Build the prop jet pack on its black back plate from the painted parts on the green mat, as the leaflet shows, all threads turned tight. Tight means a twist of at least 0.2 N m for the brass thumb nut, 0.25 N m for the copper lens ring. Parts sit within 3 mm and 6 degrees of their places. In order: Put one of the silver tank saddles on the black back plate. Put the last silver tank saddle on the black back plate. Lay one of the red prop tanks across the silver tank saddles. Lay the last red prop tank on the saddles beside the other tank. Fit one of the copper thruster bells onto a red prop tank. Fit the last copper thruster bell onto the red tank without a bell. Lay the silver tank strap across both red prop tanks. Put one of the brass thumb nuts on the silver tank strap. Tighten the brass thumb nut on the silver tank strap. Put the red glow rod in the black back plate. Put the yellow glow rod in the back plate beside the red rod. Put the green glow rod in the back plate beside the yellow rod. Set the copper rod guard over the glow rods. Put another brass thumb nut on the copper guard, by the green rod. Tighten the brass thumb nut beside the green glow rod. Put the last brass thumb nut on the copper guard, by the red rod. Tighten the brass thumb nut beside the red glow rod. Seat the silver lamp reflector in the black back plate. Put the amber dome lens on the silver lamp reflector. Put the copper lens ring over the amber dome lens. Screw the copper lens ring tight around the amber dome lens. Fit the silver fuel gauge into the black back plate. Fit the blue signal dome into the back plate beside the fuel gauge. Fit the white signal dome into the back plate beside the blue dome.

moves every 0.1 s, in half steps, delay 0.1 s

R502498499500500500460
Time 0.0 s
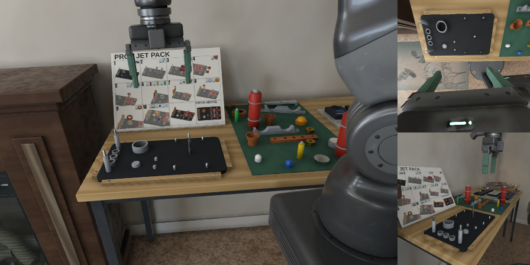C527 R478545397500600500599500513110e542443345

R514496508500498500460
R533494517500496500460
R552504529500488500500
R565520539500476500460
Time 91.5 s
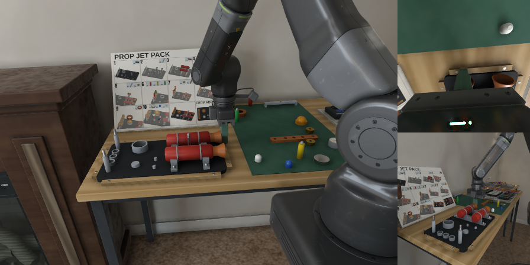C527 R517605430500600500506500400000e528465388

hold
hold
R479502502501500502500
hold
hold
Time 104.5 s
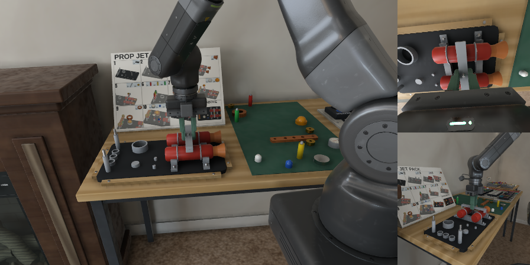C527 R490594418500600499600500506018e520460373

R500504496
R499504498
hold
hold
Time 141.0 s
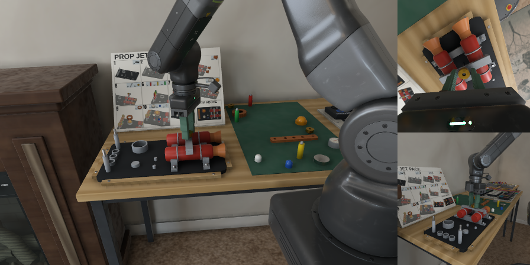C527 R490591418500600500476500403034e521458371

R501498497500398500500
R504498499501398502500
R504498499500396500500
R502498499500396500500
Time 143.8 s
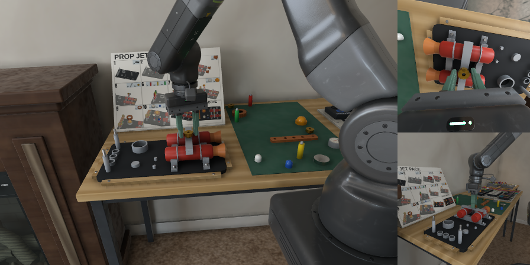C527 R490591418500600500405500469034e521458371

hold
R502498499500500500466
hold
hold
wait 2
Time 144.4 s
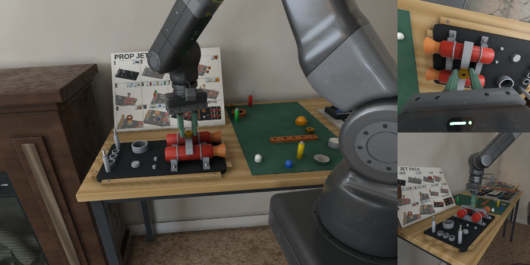C527 R490591418500600500405501469024e521458371

hold
R502500499501524502500
R502500499501566502500
R502500499501594502500
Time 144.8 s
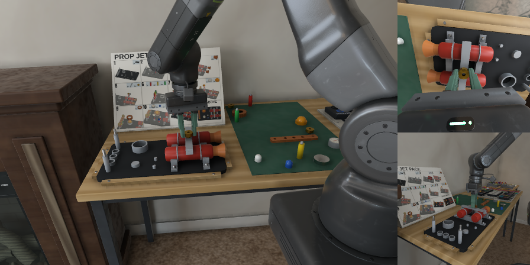C527 R490591418500600500401500483024e521458371

R502500499501602502500
R502500499501602502500
R502500499501602502500
R502500499501604502500
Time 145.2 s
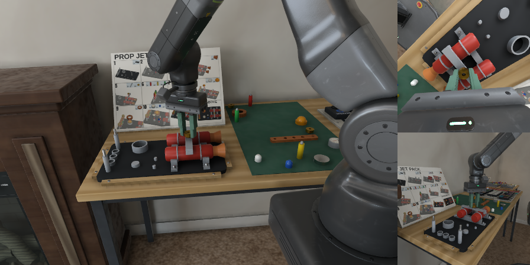C527 R490591418500600500417500556024e521458371

R502500499501604502500
R502500499501602502500
R502500499501602502500
R502500499501604502500
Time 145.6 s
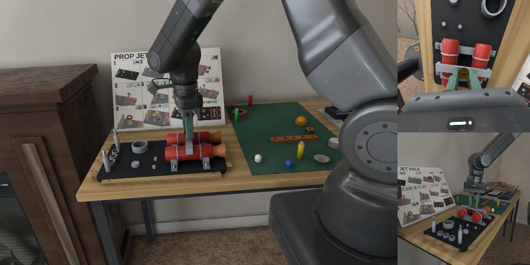C527 R490591418500600500481500598024e521459371

R502500499500604500500
R502500499500602500500
R502500499500602500500
R502500499500604500500
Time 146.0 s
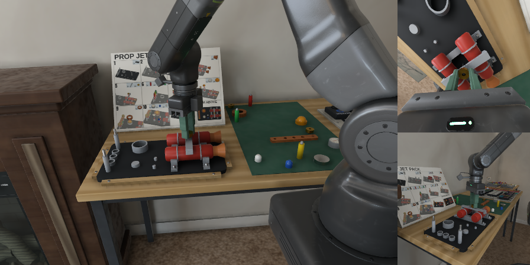C527 R490591418500600500548500588024e521459371

R502500499500604500500
R502500499500604500500
R502500499500602500500
R502500499500602500500
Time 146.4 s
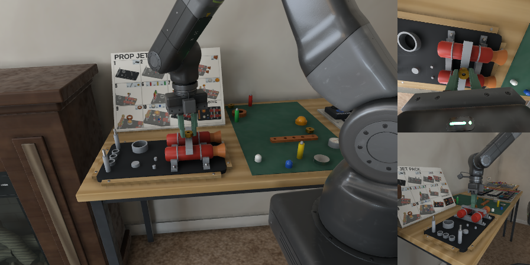C527 R490591418500600500596500528024e521459371

R502500499500604500500
R502500499500604500500
R502500499500602500500
R502500499500602500500
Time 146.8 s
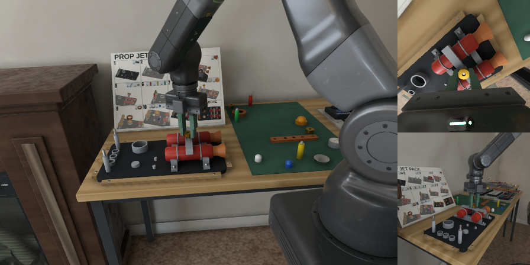C527 R490591418500600500583500444024e521459371

R502500499500604500500
R502500499500604500500
R502500499500604500500
R502500499500604500500
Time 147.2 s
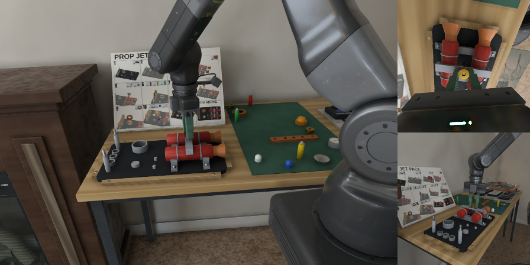C527 R490591418500600500519500402024e521459371

R502500499500602500500
R502500499500578500500
R502500499500538500500
hold
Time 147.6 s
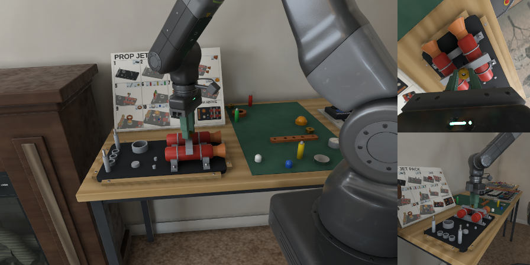C527 R490591418500600500456500410024e521459371

hold
R502500499500500500510
hold
hold
hold
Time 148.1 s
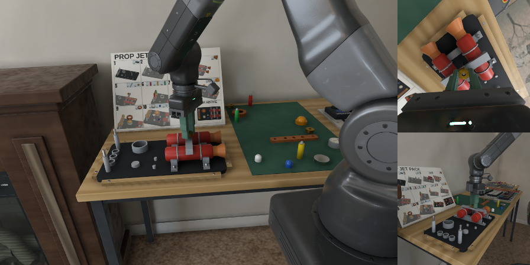C527 R490591418500600500455500411024e521459371

R502498499500492500500
R502498499500456500500
R501498497500418500500
R503498497500400500500
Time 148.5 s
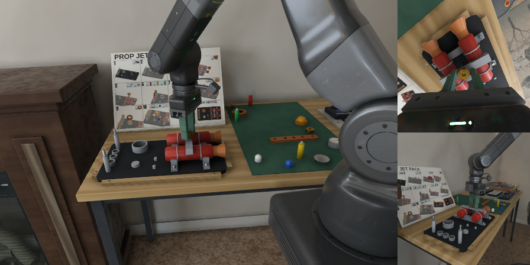C527 R490591418500600500468500405034e521459371

R504498499500398500500
R502498499500398500500
R502498499500396500500
R502500499500396500500
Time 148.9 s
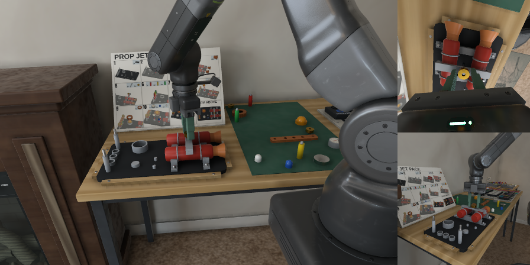C527 R490591418500600500533500406034e521459371

R502500499500398500500
R502498499500398500500
R502498499500396500500
R504498499500396500500
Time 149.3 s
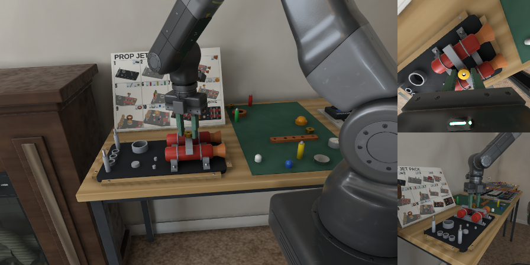C527 R490591418500600500594500466034e521459371

R504498499500398500500
R502498499500398500500
R502498499500396500500
R502500499500396500500
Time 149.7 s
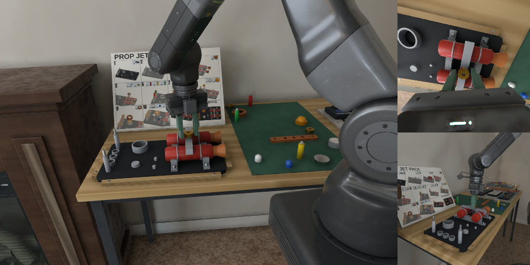C527 R490591418500600500591500542034e521459371

R501500497500398500500
R501498497500398500500
R502498499500396500500
R502498499500396500500
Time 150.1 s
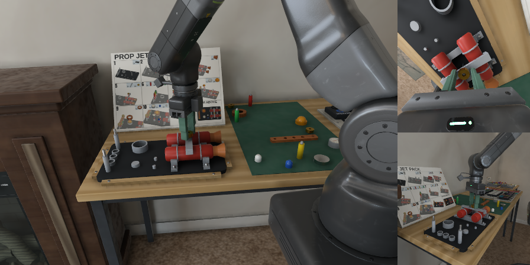C527 R490591418500600500534500594034e521459371

R504498499500398500500
R504498499500398500500
R502498499500396500500
R502498499500396500500
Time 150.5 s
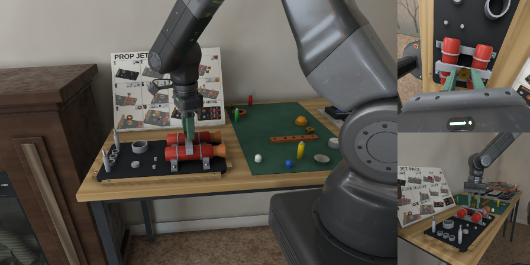C527 R490591418500600500458500591034e521459371

R502500499500396500500
R502500499501398502500
R502498499501398502500
R504498499502396499500
